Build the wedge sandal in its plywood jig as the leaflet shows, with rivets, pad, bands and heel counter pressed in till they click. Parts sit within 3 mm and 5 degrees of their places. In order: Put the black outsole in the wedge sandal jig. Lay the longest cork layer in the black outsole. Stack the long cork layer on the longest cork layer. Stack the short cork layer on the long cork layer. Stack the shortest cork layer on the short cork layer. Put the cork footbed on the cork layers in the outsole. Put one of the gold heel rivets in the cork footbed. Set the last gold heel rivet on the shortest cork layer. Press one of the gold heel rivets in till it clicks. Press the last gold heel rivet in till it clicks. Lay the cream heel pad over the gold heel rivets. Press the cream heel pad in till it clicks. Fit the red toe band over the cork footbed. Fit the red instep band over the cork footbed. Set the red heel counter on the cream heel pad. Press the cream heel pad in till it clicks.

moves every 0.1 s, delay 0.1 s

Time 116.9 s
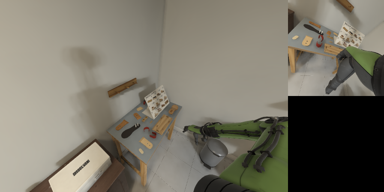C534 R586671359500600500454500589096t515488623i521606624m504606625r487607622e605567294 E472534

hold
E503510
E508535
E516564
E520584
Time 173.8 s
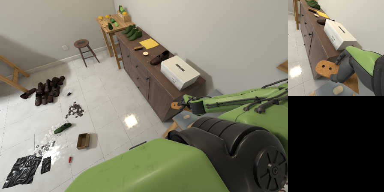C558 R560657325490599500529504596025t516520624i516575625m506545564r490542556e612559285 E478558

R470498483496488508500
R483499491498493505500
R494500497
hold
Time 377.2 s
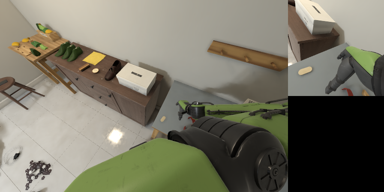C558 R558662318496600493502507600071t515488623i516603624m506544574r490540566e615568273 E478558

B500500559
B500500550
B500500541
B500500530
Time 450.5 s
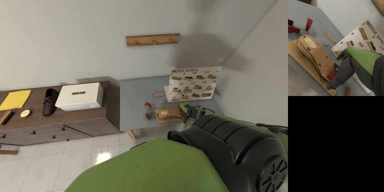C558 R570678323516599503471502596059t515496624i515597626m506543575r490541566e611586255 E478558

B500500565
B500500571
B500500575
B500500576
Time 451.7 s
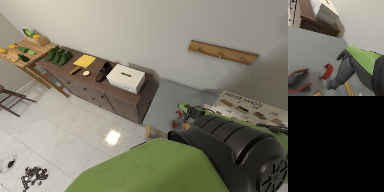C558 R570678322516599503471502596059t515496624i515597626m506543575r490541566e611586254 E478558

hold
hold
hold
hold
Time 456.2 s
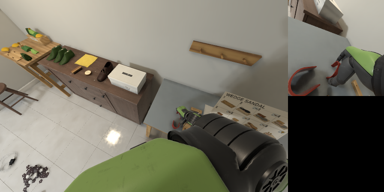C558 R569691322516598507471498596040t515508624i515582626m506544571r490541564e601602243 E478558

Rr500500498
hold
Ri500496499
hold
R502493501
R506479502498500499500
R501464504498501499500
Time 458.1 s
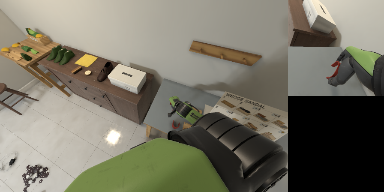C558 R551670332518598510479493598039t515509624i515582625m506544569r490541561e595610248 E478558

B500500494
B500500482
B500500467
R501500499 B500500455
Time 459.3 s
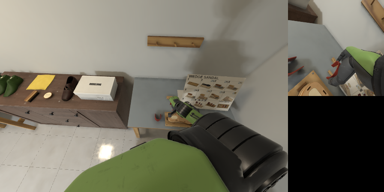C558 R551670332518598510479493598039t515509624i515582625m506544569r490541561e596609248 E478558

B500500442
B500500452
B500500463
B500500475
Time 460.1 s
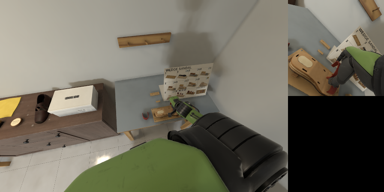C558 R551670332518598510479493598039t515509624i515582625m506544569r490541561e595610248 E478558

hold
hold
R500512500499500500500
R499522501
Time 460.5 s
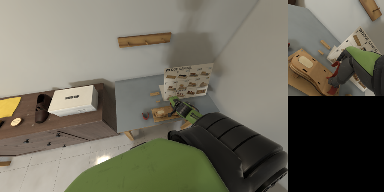C558 R551671332518598510479493598039t515509624i515582625m506544569r490541561e595610248 E478558

R499516501
R500505500500500500500
hold
hold
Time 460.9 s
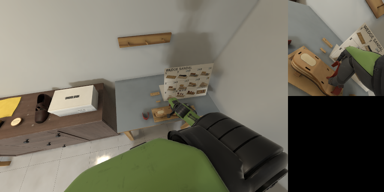C558 R551676332518598509479495598039t515509624i515582625m506544569r490541561e591614246 E478558

hold
hold
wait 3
R501500500
hold
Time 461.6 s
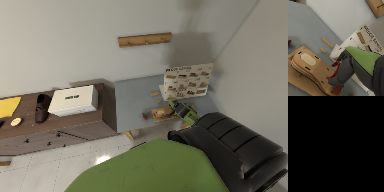C558 R551676332517598509479495598039t515509624i515582625m506544569r490541561e591614246 E478558

hold
hold
R499504494499500500500
R498508489497500499500
R499508492
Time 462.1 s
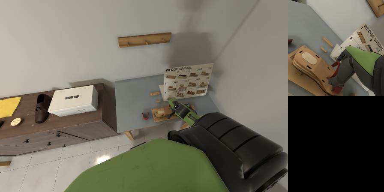C558 R551678331518598508479496598039t515509624i515582625m506544569r490541561e591613246 E478558

R500506497499500500500
hold
hold
hold
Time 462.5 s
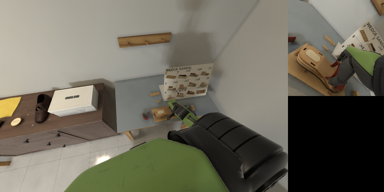C558 R551680329518598506479498598039t515509624i515582625m506544569r490541561e590615244 E478558

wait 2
R499501500
hold
R499501500
hold
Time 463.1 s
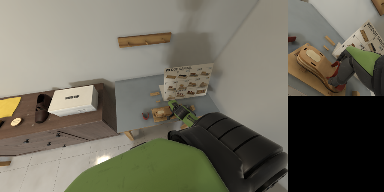C558 R551680329518598506479498598039t515509624i515582625m506544569r490541561e589615244 E478558

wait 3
R499501500
R499502500
R500503500e500504500
R500504500e501505500
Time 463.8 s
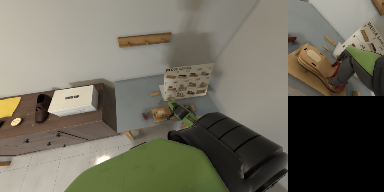C558 R551680329518598506479498598039t515509624i515582625m506544569r490541561e589616244 E478558

R500504500e501504500
R500502500e500503500
R500501499
hold
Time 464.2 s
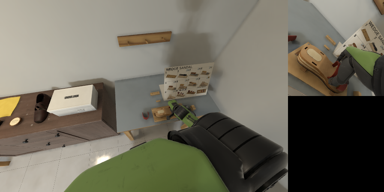C558 R551680329518598506479498598039t515509624i515582625m506544569r490541561e589615244 E478558

hold
R500501500
hold
hold
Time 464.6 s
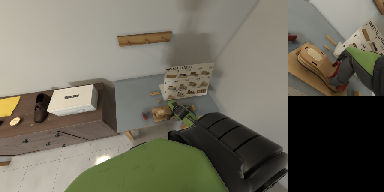C558 R551680329518598506479498598039t515509624i515582625m506544569r490541561e589615244 E478558

hold
hold
hold
R500503500t499505500i501495500
R501507500t500512499i502488499m500500499
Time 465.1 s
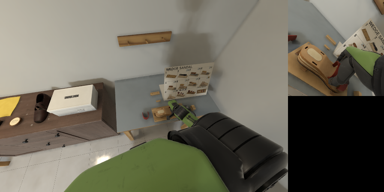C558 R551680329518598506479498598039t515509624i515582625m506544569r490541561e589615244 E478558

R501508500t501520498i502480498m500500498r500501498
R502509500499500500500t501523497i502479497m500500497r500500497
R502509500t502525497i502478497m500500497r500501497
Ri502479497m500500498r500501497
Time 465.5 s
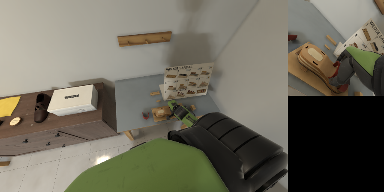C558 R551682330517598506479497598038t514509624i515580625m506545566r490541559e588616244 E478558

Rm500500498
Rr500501498
hold
hold
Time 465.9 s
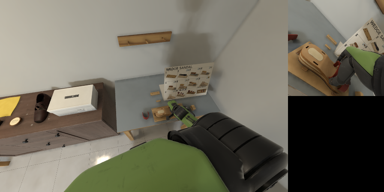C558 R551682330518598506479498598038t514510624i514580625m506545563r490542556e588616244 E478558

hold
R501503500t501512499i501489499
R500501500500500500500t499500500i500499500
Rt500498500i500501500
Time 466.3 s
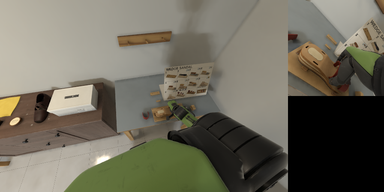C558 R551682330518598506479498598038t514510624i514580625m506545563r490543556e588616244 E478558

Rt500497500i500502500
Rt501497500i501503500
Rt501494500i501508500m500500502r500499503
Rt501497500m500500505r500498506
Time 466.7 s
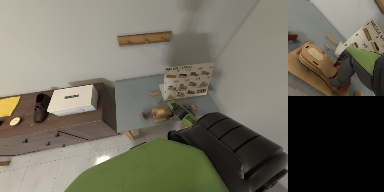C558 R550682329517598506479498598043t513506624i514583625m506545562r490543556e588616243 E478558

Rm500497509r500497506
Rm500499510r500499506
Rm500500509r500500504
R501502501t500502500i500499500m500501509r500500503
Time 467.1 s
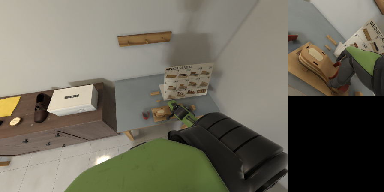C558 R550681330517598507479497598048t514503624i515590625m506542567r490540563e588616244 E478558

R501490501500500500500m500501509
R502476503502499500500t501501500m500502510
R503463513507495501500m500502504
R502457524511489502500m500500498
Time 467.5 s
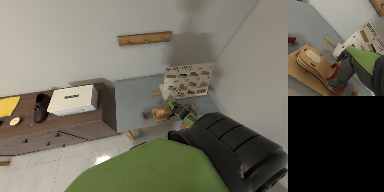C558 R551676330517598508478496598047t515505624i515589625m506543577r490540566e592613245 E478558

R498457531513482504500m500499496
R493460534512478506500
R486463528508475507500
R480465519504473507500m500500499
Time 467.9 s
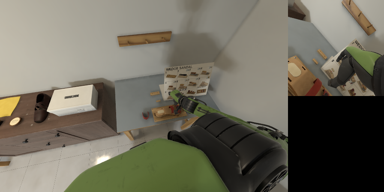C558 R550658343507596528457478587047t515505624i515589625m506543575r490540566e608592261 E478558

R475468509500473507500
R473471501496473506500
R473474494493473505500
R475477488490474504500
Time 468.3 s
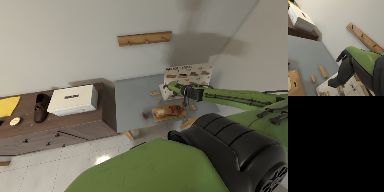C558 R541645348488595529432471567047t515505624i515589625m506543574r490540566e612566282 E478558

R477479483487476502500
R479481478485476501500
R482482475484477499500
R485482473483478497500
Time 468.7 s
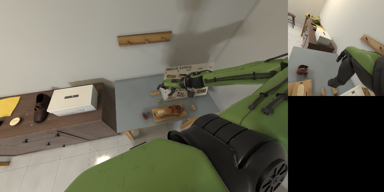C558 R529635340476597503411477538047t515505624i515589625m506543574r490540566e604544299 E478558

R489482472481479495500
R492483471481481494500
R495485476484485494500
R497488482488489495500
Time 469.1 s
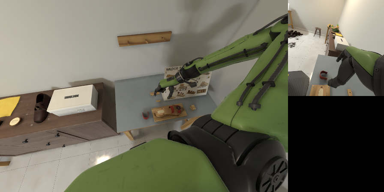C558 R524627327487595471401490513047t515505624i515589625m506543574r490540566e589528313 E478558

R500493490493494497500
hold
hold
R500500500
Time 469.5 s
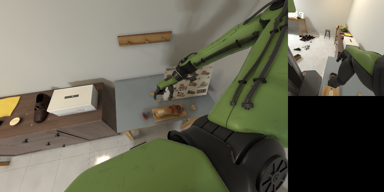C558 R524624322495591459400496503047t515505624i515589625m506543574r490540566e582523317 E478558

hold
B500500510
B500500527
B500500545
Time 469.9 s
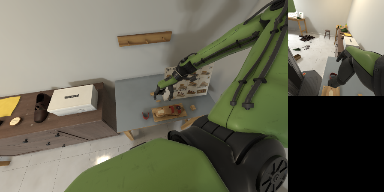C558 R523624322495591459400496504047t515505624i515589625m506543574r490540566e582523317 E478558

B500500557
B500500561
B500500557
R500499499 B500500545
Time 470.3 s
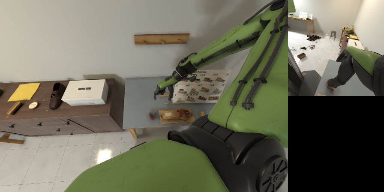C558 R523624321495591459400496504047t515505624i515589625m506543574r490540566e582523316 E478558

B500500529
hold
hold
hold
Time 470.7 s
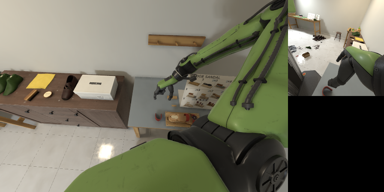C558 R524624321495591459400496504047t515505624i515589625m506543574r490540566e582523317 E478558

hold
hold
hold
R500502500
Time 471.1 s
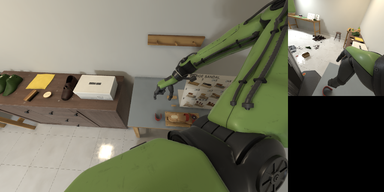C558 R523624322495591459400496504047t515505624i515589625m506543574r490540566e582523317 E478558

R500506500e500506500
R500511500e500511500
R499516500e500516500
R499520500e500520500
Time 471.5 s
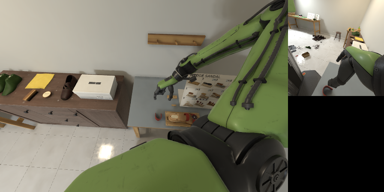C558 R524624322495591459400496504047t515505624i515589625m506543574r490540566e582524317 E478558

R499524500e500523500
R500528500e500525501
R500528500e500524501
R499524501e500522500
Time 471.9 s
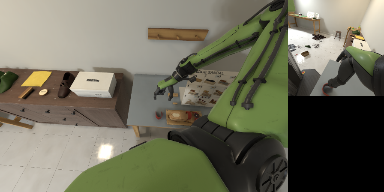C558 R524625321495591460400496504047t515505624i515589625m506543574r490540566e582524317 E478558

R498523501e500522500
R498523501e500522500
R498523500e500522500
R499523501e500522500
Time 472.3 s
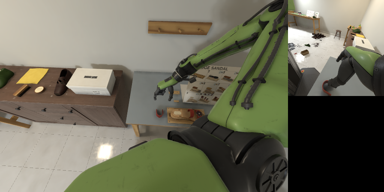C558 R524625321495592460400496504047t515505624i515589625m506543574r490540566e582524317 E478558

R499523501e500522500
R499524501e500523500
R498523500e500522500
R498524500e500523500
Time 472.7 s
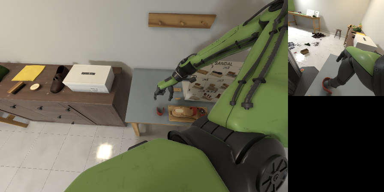C558 R524625321495591460400496504047t515505624i515589625m506543574r490540566e582524317 E478558

R499524501e500522500
R499524501e500523500
R499523501e500522500
R498523500e500522500
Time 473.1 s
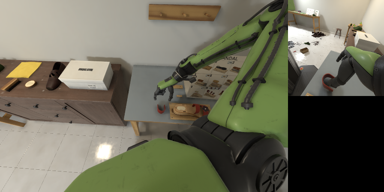C558 R524625321495592460400496504047t515505624i515589625m506543574r490540566e582524317 E478558

R498522501e500522500
R499520501e500521500
R499515501e500518499
R499510500e500511500
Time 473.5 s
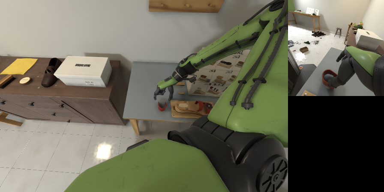C558 R524624321495591460400496504047t515505624i515589625m506543574r490540566e582524317 E478558

hold
hold
hold
hold
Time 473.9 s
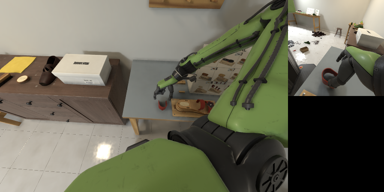C558 R523624322495591459400496504047t515505624i515589625m506543574r490540566e582523317 E478558

hold
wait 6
R503513495501501500500t500505500i501495500
R507524491502502500500t501521499i502479499m500500498r500501498
R506525493504502499500t500506500i501493500m499500500r500500501
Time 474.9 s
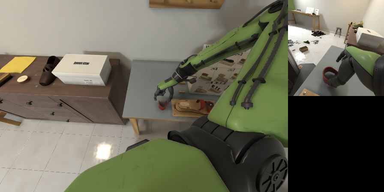C558 R524627320495592460400496505042t515508624i515585625m506543574r490540566e583525317 E478558

R503519497506503498500t499497500i499504500m500500501r500500501
R500512498505502497500
R500508498503501498500
hold
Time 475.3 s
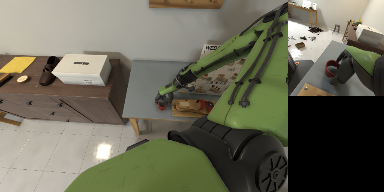C558 R526635319496594466400498507039t515510624i515584625m506543574r490540566e585529317 E478558

hold
hold
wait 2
Rt500505500i500495500
Rt500506500i500494500
